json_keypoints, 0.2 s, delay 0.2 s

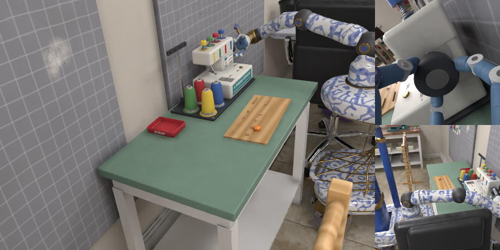R 706 35 885, 20 98 0, 48 -10 -87, 46, tips 0 -31 145, 27 15 145, -28 15 145. Base. Camera -96 1639 1470, 50 -71 -50, -85 -53 -10
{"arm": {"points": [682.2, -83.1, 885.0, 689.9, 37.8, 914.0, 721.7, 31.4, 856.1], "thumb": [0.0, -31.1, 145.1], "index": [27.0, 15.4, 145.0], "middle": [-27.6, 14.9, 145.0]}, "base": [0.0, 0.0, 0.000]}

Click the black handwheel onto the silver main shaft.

{"arm": {"points": [687.9, -78.0, 889.9, 698.1, 42.1, 912.9, 722.9, 37.6, 868.0], "thumb": [0.0, 5.8, 124.4], "index": [-14.0, -11.5, 114.0], "middle": [14.0, -12.5, 111.1]}, "base": [0.0, -0.2, 0.000]}
